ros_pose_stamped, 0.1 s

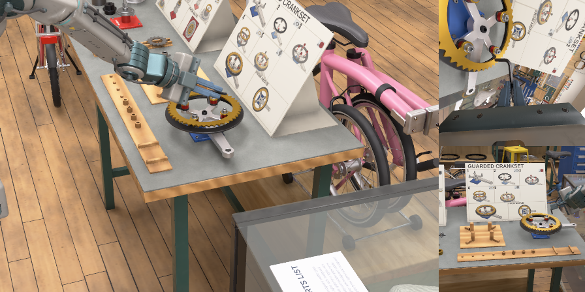R 676 -147 163, 86 -14 -49, 51 31 80, 5. Base. Camera -39 -1473 985, 40 74 -54, 88 -47 1
pose: {position: {x: 0.6760, y: -0.1466, z: 0.1630}, orientation: {x: 0.533, y: 0.680, z: 0.245, w: 0.440}}
gripper: {position: 0.0054}
base: {forward: 0.0000, left: 0.0000, turn_left: 0.000}

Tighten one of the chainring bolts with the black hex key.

pose: {position: {x: 0.7035, y: -0.1558, z: 0.1509}, orientation: {x: 0.636, y: 0.586, z: 0.327, w: 0.381}}
gripper: {position: 0.0000}
base: {forward: -0.0001, left: 0.0000, turn_left: 0.000}
